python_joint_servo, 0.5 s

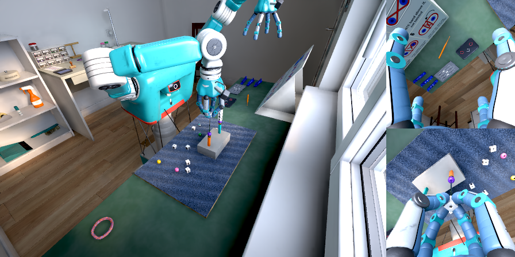R joints 129 66 -94 86 -60 96 34, 514 -250 194, 0 0 -100, -98 -20 0, 9, tips 0 -11 123, 11 0 123, 0 12 123, -11 0 123. L joints 149 35 -117 35 -37 116 -62, 521 162 368, 0 0 -100, 0 -100 0, 126, tips 0 73 123, 73 0 123, 0 -73 123, -73 0 123. Torso joints 202. Base. Camera 767 -691 514, -48 64 -60, 82 57 -5
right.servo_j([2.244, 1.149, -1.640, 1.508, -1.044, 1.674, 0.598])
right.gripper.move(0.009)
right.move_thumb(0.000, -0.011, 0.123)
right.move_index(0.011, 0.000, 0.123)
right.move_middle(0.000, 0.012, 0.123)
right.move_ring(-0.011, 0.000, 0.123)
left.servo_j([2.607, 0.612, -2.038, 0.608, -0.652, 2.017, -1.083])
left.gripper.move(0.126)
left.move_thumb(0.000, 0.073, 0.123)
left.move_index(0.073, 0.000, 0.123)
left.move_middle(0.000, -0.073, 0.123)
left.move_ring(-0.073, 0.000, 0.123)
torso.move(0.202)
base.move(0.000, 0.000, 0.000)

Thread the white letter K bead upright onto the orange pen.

right.servo_j([2.194, 1.168, -1.648, 1.581, -1.075, 1.605, 0.625])
right.gripper.move(0.000)
right.move_thumb(0.000, -0.003, 0.118)
right.move_index(0.000, 0.000, 0.117)
right.move_middle(0.000, 0.000, 0.117)
right.move_ring(0.000, 0.000, 0.117)
